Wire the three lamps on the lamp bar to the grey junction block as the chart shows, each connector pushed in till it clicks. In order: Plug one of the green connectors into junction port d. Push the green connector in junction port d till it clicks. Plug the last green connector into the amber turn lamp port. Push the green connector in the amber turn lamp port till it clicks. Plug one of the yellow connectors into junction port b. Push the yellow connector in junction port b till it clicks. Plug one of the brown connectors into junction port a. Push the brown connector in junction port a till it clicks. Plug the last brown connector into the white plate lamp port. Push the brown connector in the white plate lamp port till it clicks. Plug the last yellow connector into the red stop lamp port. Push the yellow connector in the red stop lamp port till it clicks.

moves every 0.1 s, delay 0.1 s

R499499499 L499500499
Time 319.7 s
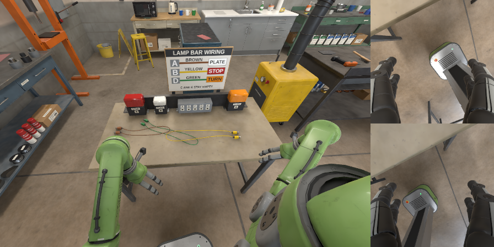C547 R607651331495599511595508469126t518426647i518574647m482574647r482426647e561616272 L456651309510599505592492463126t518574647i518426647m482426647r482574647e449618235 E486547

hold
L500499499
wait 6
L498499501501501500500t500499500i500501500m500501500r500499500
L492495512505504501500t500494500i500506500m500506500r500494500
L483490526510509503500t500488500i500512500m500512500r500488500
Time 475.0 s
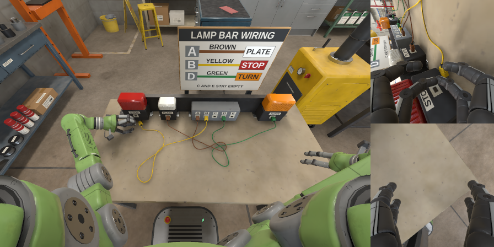C554 R635635296524594524579495439126t518426647i518574647m482574647r482426647e561616251 L433656362582547533451587496032t518524631i518476630m482504638r482514643e427620279 E500554

L501498505
L501499503
L501499503
L501499503
L500499502
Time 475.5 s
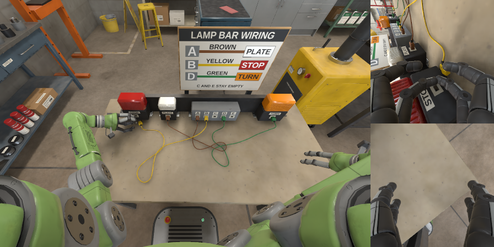C554 R635635296524594524579495439126t518426647i518574647m482574647r482426647e561616251 L434655364582547533451587496032t518524631i518476630m482504638r482514643e426619281 E500554

L500499502
hold
L501499501
hold
hold
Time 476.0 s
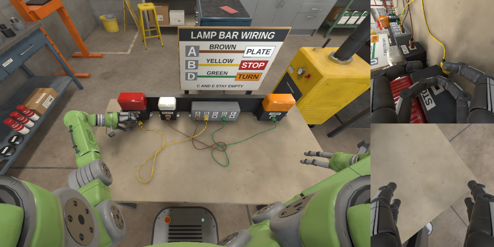C554 R635635296524594524579495439126t518426647i518574647m482574647r482426647e561616251 L434655366582547533451587496032t518524631i518476630m482504638r482514643e426619282 E500554

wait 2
L500499501
L500499502
L500499502
L500500502
hold
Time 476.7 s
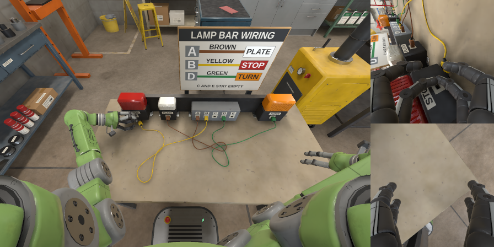C554 R635635296524594524579495439126t518426647i518574647m482574647r482426647e561616251 L434655367582547533451587496032t518524631i518476630m482504638r482514643e426619282 E500554

L500499501
L500498502
hold
L501499501
hold
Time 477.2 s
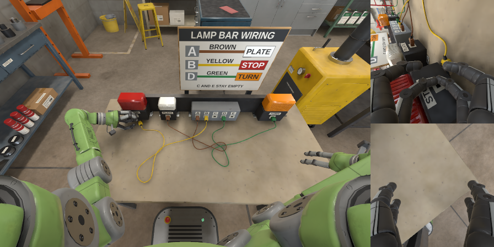C554 R635635296524594524579495439126t518426647i518574647m482574647r482426647e561616251 L434655368582547533451587496032t518524631i518476630m482504638r482514643e425618284 E500554

hold
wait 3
L500500498
hold
L500499499
hold
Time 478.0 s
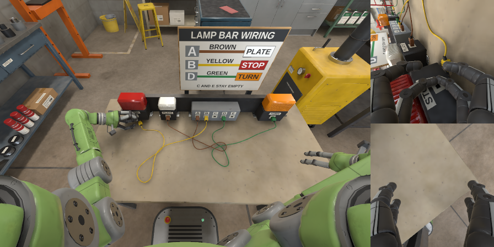C554 R635635296524594524579495439126t518426647i518574647m482574647r482426647e561616251 L434655368582547533451587496032t518524631i518476630m482504638r482514643e425618283 E500554

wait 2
Lm500484508r500515504
hold
Lr500515503
Lm500490504
hold
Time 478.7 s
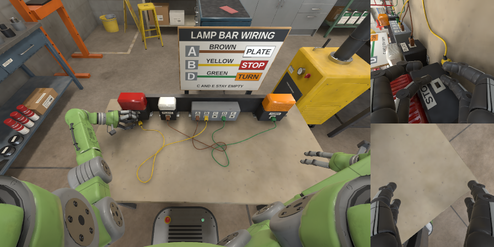C554 R635635296524594524579495439126t518426647i518574647m482574647r482426647e561616251 L434655368582547533451587496032t518524631i518476630m482491645r482526647e425618284 E500554

hold
hold
hold
hold
hold
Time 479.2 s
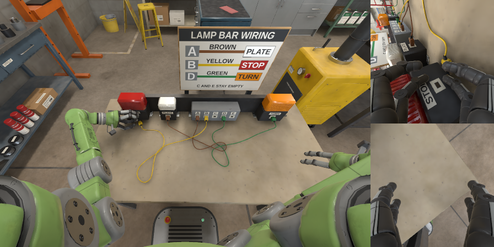C554 R635635296524594524579495439126t518426647i518574647m482574647r482426647e561616251 L434655368582547533451587496031t518524631i518476630m482486647r482530647e425618284 E500554

hold
L498500484
L496501472
L497500477
L499499490
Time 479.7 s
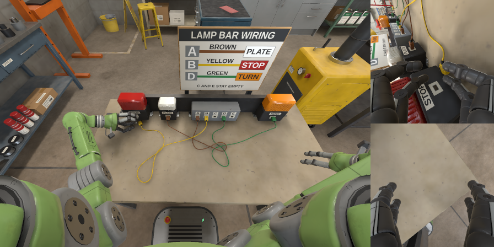C554 R635636296524594524579495439126t518426647i518574647m482574647r482426647e561616250 L433656362582547533451587496031t518524631i518476630m482486647r482530647e427620279 E500554

hold
hold
hold
hold
Lm500516493r500491501
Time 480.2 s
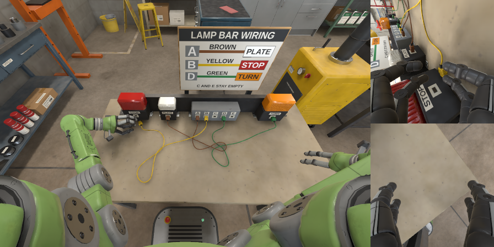C554 R635636296524594524579495439126t518426647i518574647m482574647r482426647e561616251 L433656360582547533451587496031t518524631i518476630m482486647r482530647e427620277 E500554

Lr500483496
Lm500516492r500483495
Lm500515491r500484494
Lm500514490r500484493
Lm500514490r500485493
